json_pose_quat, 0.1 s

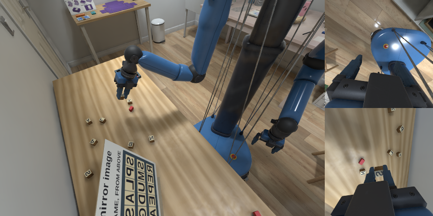R 355 -535 929, 33 -31 -89, 76 -46 45, 25. L 134 211 625, 0 0 -100, -8 -100 0, 94. Base. Camera 703 -89 1448, -54 -33 -77, -46 88 -6
{"right": {"position": [0.355, -0.535, 0.929], "rotation": [0.224, 0.852, 0.468, 0.072], "gripper": 0.025}, "left": {"position": [0.134, 0.211, 0.625], "rotation": [0.000, -0.999, 0.041, 0.001], "gripper": 0.094}, "base": [0.000, 0.000, 0.000]}

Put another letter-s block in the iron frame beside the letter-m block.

{"right": {"position": [0.317, -0.584, 0.928], "rotation": [0.224, 0.853, 0.470, 0.044], "gripper": 0.015}}
